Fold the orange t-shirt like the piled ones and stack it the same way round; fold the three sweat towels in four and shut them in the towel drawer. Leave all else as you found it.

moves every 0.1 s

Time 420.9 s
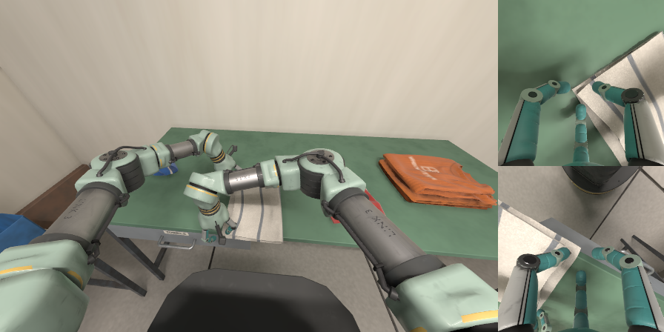C540 R473637325504600506400504508040t500472647i524514646m475514646e539563319 L482637389535593514593466489040t500528647i524486647m476486646e421568325 E505540

R481497501 L481497500
R482497500 L481497500
R486497500 L483497500
R490496500 L484496500
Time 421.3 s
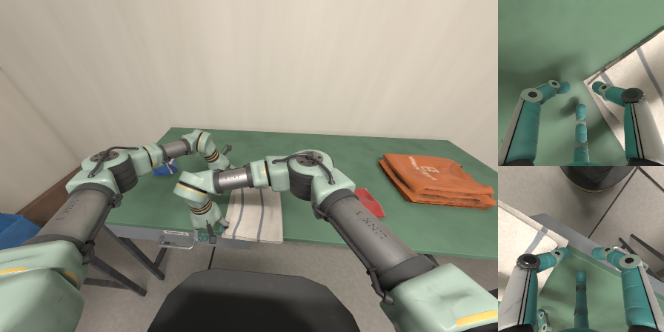C540 R467636326504600506400504508040t500472647i524514646m475514646e533563317 L476636389535593513593466489040t500528647i524486647m476486646e417568323 E505540

R495492500501498501500 L487492498
R499487501502495502500 L489486496
R503479502503493503500 L491479493
R505473503504492503500 L491472491
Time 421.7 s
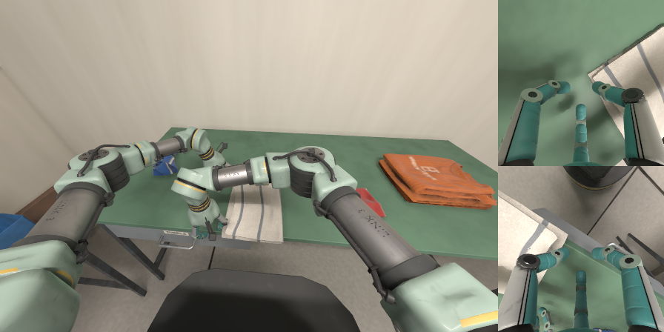C540 R466632327502600508400502503040t500472647i524514646m475514646e534561317 L472632388535593514593466489040t500528647i524486647m476486646e413566322 E505540

R506468504504492503500 L493468489
R505466504503492502500 L493467488
R505469504503493502500 L495470489
R505475503503493502500 L495475491
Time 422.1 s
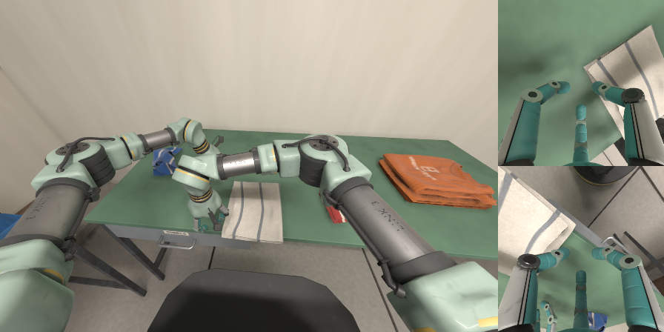C540 R468622328498599512400499494040t500472647i524514646m475514646e538554319 L469622385535593514593466489040t500528647i524486647m476486646e407560320 E505540

R503483502 L498483494
R502491500501497501500
hold
hold
hold
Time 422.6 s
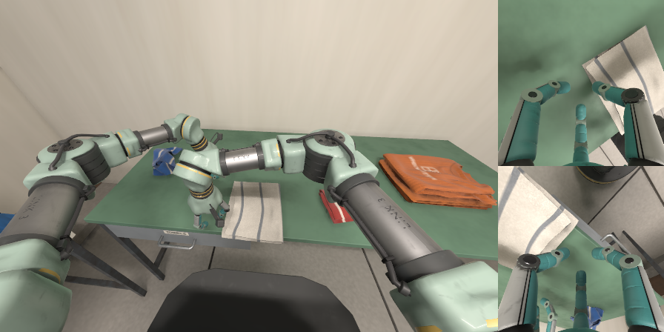C540 R468619329497599513400498491040t500472647i524514646m475514646e539551319 L469619384535593513593466489040t500528647i524486647m476486646e406557320 E505540

hold
hold
R502499499
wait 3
B499500500
B490501500
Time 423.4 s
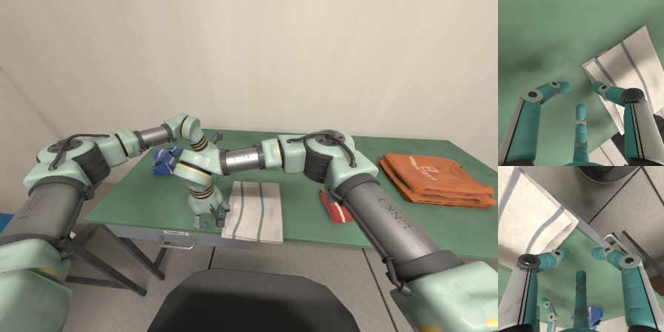C540 R468619329497599513400498491040t500472647i524514646m475514646e540551319 L469619384535593513593466489040t500528647i524486647m476486646e406557320 E505540

B476504501
B464506502
R499495492 B461506502
B468504501
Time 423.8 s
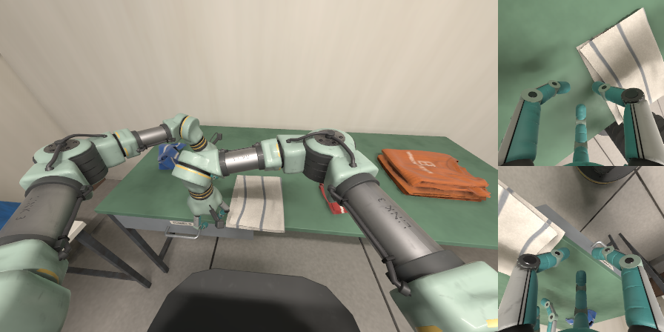C540 R468619328497599514400498491040t500472647i524514646m475514646e539551319 L469619383535593514593466489040t500528647i524486647m476486646e405557319 E505540

B484502501
hold
hold
hold
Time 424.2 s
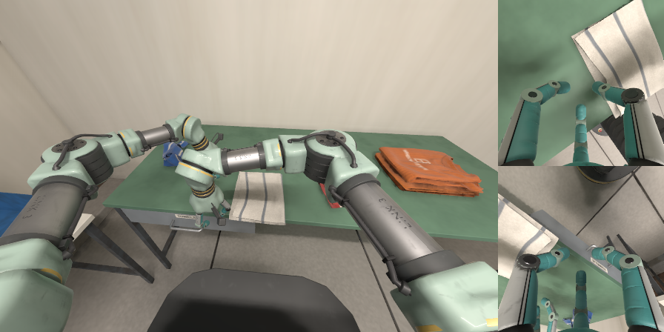C540 R469620330497599513400498491040t500472647i524514646m475514646e540551319 L469620385535593513594466489040t500528647i524486647m476486646e407558320 E505540

hold
L498492491
hold
hold
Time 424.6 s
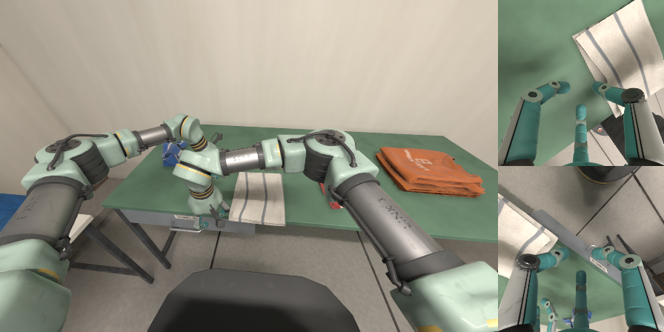C540 R468619329497599514400498491040t500472647i524514646m475514646e540551320 L469619384535593514593466489040t500528647i524486647m476486646e406557320 E505540

hold
hold
hold
hold
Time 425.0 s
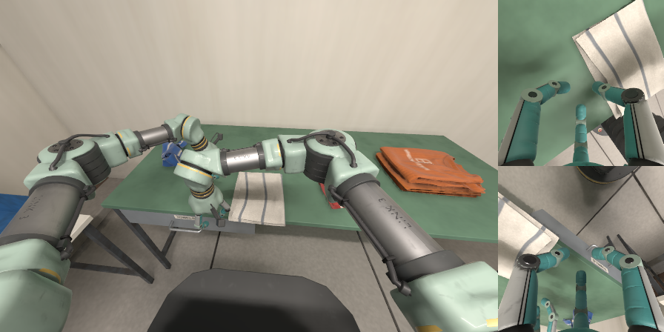C540 R468620329497599513400498491040t500472647i524514646m475514646e540551319 L469619384535593513593466489040t500528647i524486647m476486646e406557319 E505540

hold
R508500504499499500500t500497500i504502500m497502500
R517502512498499500500t500495500i505503500m496502500
R526505520497498499500t500496500
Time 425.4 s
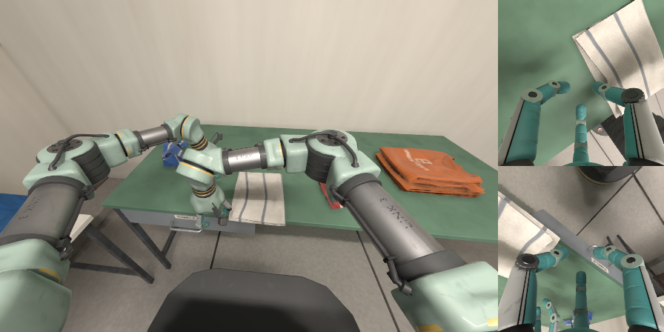C540 R470620331497599512401498490046t500469647i527515647m473516646e542551319 L469619384535593514593466489040t500528647i524486647m476486646e406557320 E505540

R532505524497498499500
R536506527497498499500
R539506529497498499500
R541507530497498499500
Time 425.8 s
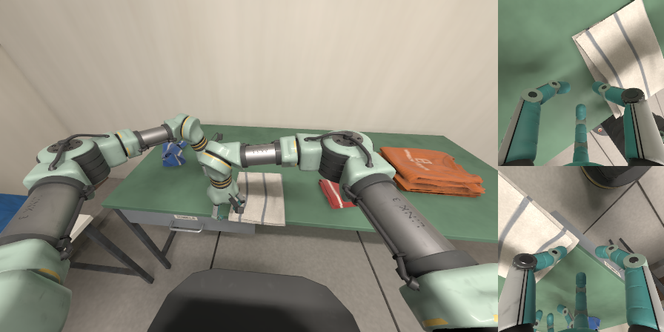C540 R481622339498600509401499488050t500467647i529517647m472516646e550552320 L469619384535593513593466489040t500528647i524486647m476486646e406557320 E505540

R542508531497498499500
R542508531497498499500
R541509530497498499500
R537509528497498499500
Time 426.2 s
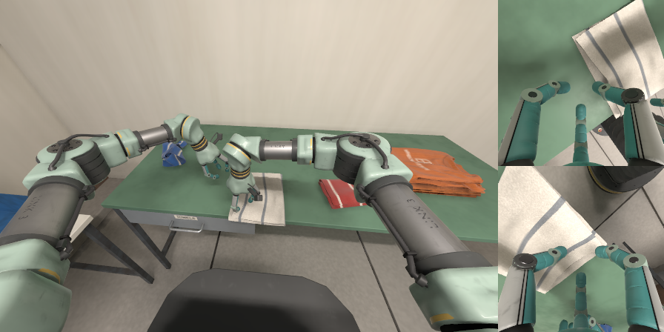C540 R494625349499600505401499486050t500467647i529517647m472516646e559554320 L469619384535593513593466489040t500528647i524486647m476486646e406557320 E505540

R533509525497498499500
R527509521497498499500
R522509516497498499500
R516510511
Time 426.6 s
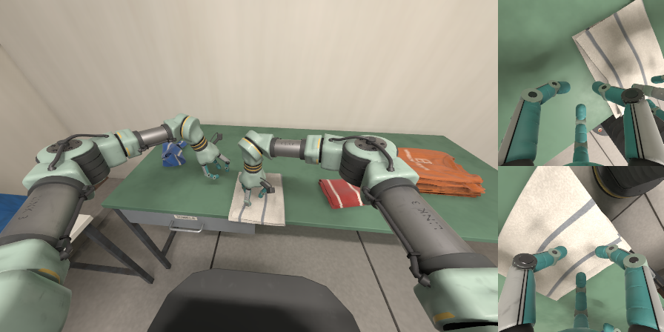C540 R503629357500600501401500483050t500467647i529517647m472516646e562555320 L469619384535593513593466489040t500528647i524486647m476486646e405557319 E505540

R511510508
R508512506
R507513505
R506513504
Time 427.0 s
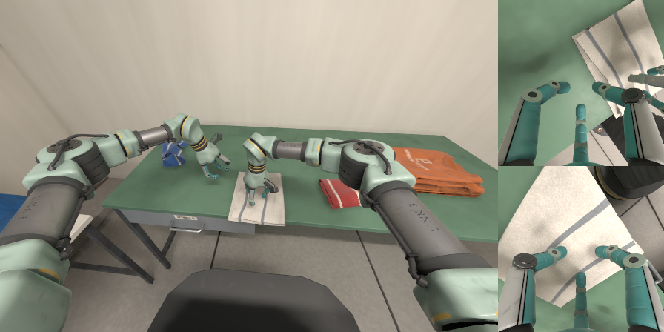C540 R506633360500600500402500483050t500467647i529517647m472516646e563558320 L469619384535593513593466489040t500528647i524486647m476486646e405557319 E505540

R505513503
R504513502
R504512502
R503510501
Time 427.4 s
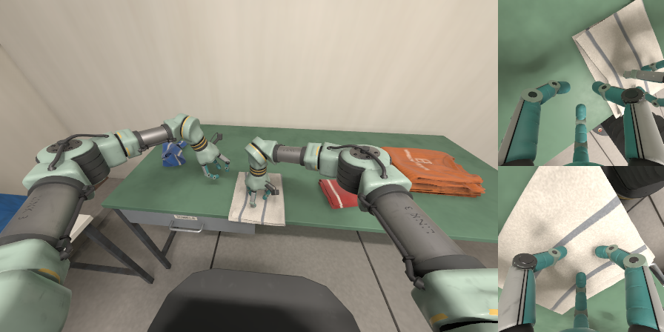C540 R508637361500600500402500483050t500467647i529517647m472516646e562561320 L469619384535593513593466489040t500528647i524486647m476486646e405557319 E505540

R503508501
hold
hold
hold
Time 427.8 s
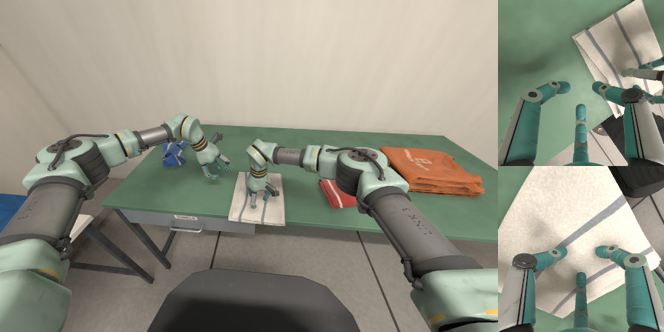C540 R508639362500600500402500483050t500467647i529517646m472517646e562563320 L469619384535593514593466489040t500528647i524486647m476486646e406557320 E505540

Ri499499500
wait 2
R501500497m499500501
R501500495t500499500
R501500492m499500501
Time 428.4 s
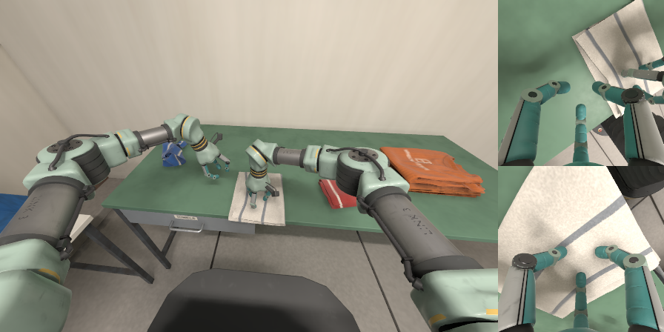C540 R508639361500600500402500483050t500467646i528516646m471516647e562563320 L469619384535593513593466489040t500528647i524486647m476486646e406557320 E505540

R501501490
R501501488
R500501488i501500501
R500500488
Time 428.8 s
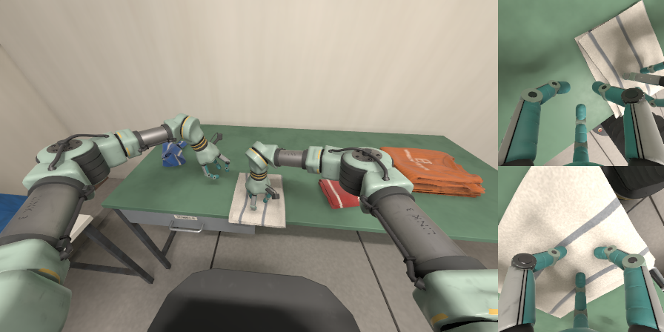C540 R508639359500600501402500482049t500467646i527516646m470516647e564562319 L469619384535593513593466489040t500528647i524486647m476486646e405557320 E505540

R500500488i502501501
R500501489i503501501m501501500
R501501491
R501501493i504501501m501501499
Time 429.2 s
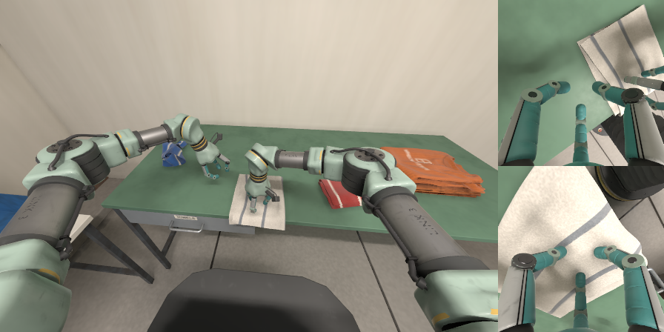C540 R508639356500600501402500483049t500467646i527516646m471516647e566562319 L469619384535593513593466489040t500528647i524486647m476486646e406557320 E505540

hold
Rt500501501i504502501m502501500
hold
Ri504502501
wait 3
R501494497 L498499486500498500500t500507500i506496500m493496500
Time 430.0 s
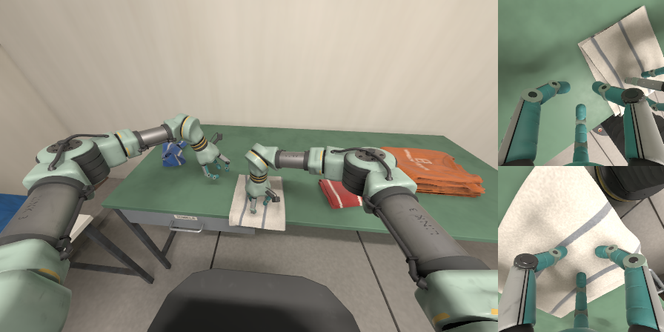C540 R508639356500600501402500483050t500467647i529516647m472517647e566562319 L469619384535593513593466489040t500528647i524486647m476486646e405557320 E505540

R502488497t500500499 L496499472500497500500t500515500i514492500m486492500
R502480497m501500500 L492499457500496500500t500522500i520488500m480489500
R502476497i501500500m500499499 L491498450500495500500
R503476497i498499500m499499500 L491498449500495500500i509495500
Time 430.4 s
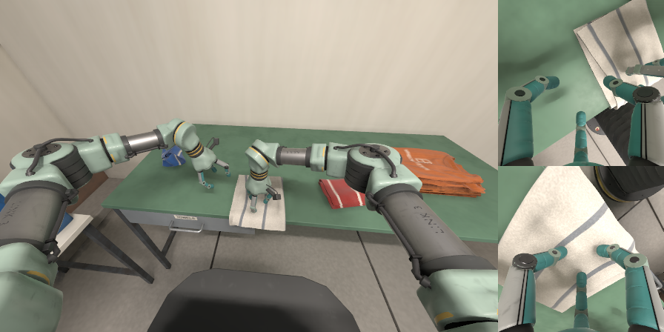C540 R508635355500600500402500483051t500467646i531518647m472517647e567559319 L466619373534593515594466493081t500549647i542476647m458476647e396557314 E505540

R504481497500499500500t500495500i501501499m495502500 L493498454500495500500
R505487497501493499500t500487500i509506499m488506500 L495499462
R505492497503486498500t500482500i515509499m484509500 L498499470
R506496496504480498500i512507500 L499499475500500500500
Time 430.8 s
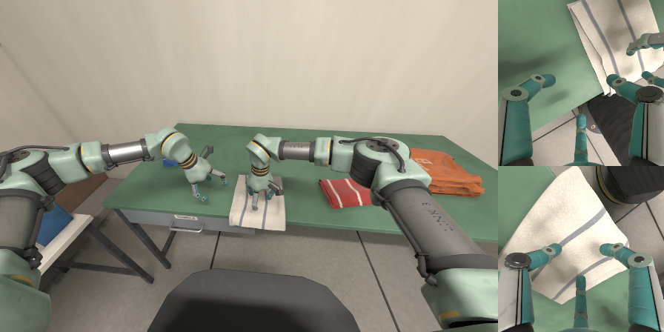C540 R509630355501600501403501476072t500455647i538522647m462522647e568555319 L464619361534593517594466497088t500552647i545474647m455474646e388557308 E505540

R507497495504477498500 L499499477
R508497494504476497500 L499499477
R508497493504476497500 L500499478501501500500
R509498492505477497500 L500500478
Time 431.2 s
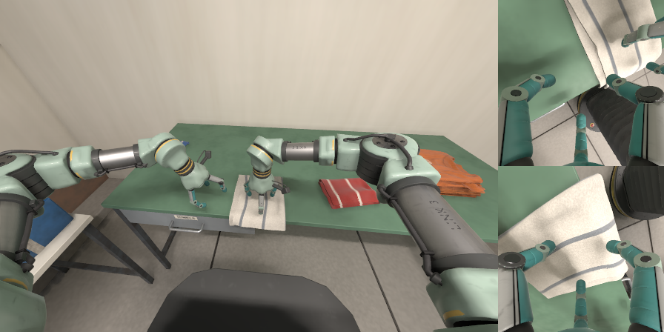C540 R511629354503600507412506452087t500448646i544526647m455526646e571553319 L464619353534592517594466497088t500552647i545474647m455474646e385557305 E505540

R511498492505477497500 L500500479
R511498492505477497500 L501500480
R512498492504477497500 L501499480500501500500
R513498491504477497500 L501500481
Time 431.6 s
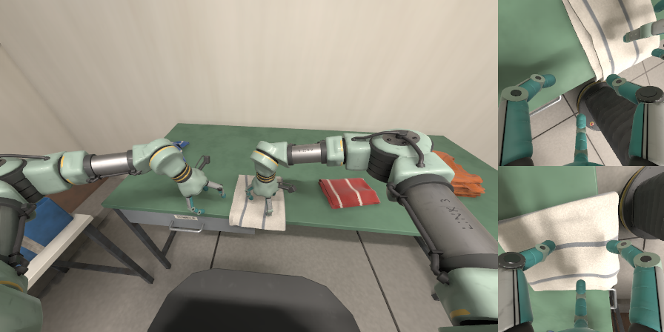C540 R515629352504599513428512431087t500448646i544526647m455526646e575550318 L464620347534592518594466496088t500552647i545474647m455474646e382558303 E505540

R513498491504476498500 L501500481501501500500
R514498490504476497500 L501500482
R514498490504476497500 L501500482
R514498489505477497500 L501500482501501500500
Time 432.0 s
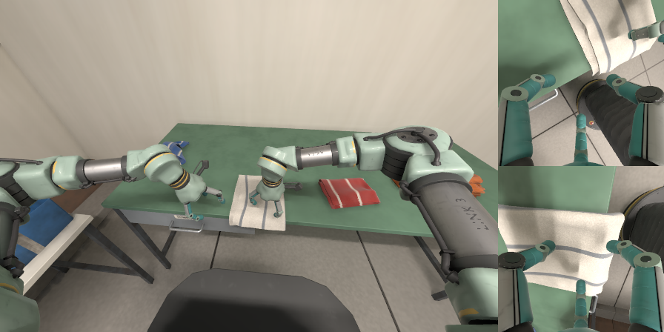C540 R519629349503598518450517415087t500448646i544526647m455526646e580548316 L464620341534592518594466495088t500552647i545474647m455474646e380558301 E505540

R515498489505477498500 L501501483
R515498489505477498500 L501501483
R515498489504477497500 L502501484
R516499489504477497500 L502501484501501499500
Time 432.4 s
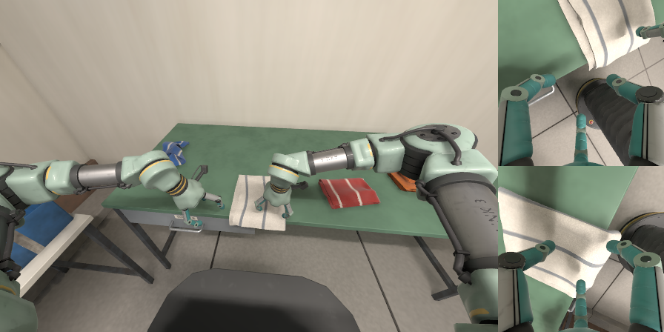C540 R523629346500597524474523406087t500448646i544526647m455526646e587545314 L464621336535592519594466494088t500552647i545474647m455474646e379559300 E505540

R515498489504476497500 L502501485
R516499488504476497500 L502501485
R516498488504476497500 L503501486
R516499488505477497500e519492490 L503501486
